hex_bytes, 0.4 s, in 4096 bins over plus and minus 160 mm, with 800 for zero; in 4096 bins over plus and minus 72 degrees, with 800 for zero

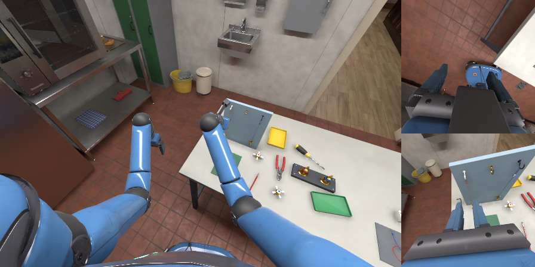R 112 588 570, 35 63 70, 89 0 -45, 24. L -248 734 482, 0 100 0, 99 0 -15, 94. Base. Camera 895, 0 78 63, 100 0 0

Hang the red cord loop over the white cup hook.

8007F97698068307FFBD9800800800800800800000800800800
